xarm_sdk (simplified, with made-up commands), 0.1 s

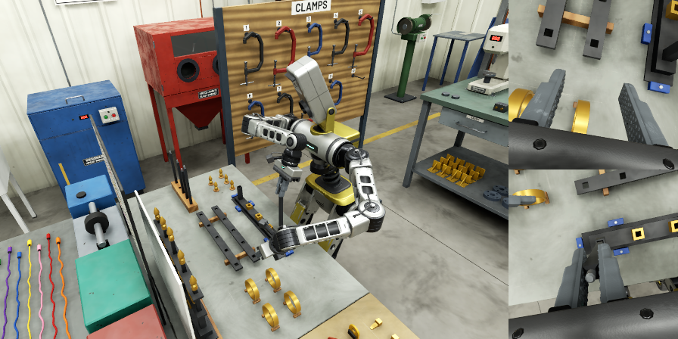R 374 149 285, 34 0 -94, -1 -100 0, 12. L 513 255 145, -1 -62 -79, -100 2 0, 55. Base. Camera 955 956 1019, -43 -73 -53, -85 53 -4
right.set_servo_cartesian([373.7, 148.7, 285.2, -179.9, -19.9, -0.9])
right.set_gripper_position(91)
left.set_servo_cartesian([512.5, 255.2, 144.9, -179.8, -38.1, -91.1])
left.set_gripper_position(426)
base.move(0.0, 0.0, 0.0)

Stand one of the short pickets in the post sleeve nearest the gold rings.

right.set_servo_cartesian([374.5, 149.2, 279.2, -179.9, -19.9, -0.8])
right.set_gripper_position(0)
left.set_servo_cartesian([512.2, 255.3, 144.7, -179.9, -38.1, -91.1])
base.move(-0.2, 0.0, 0.0)
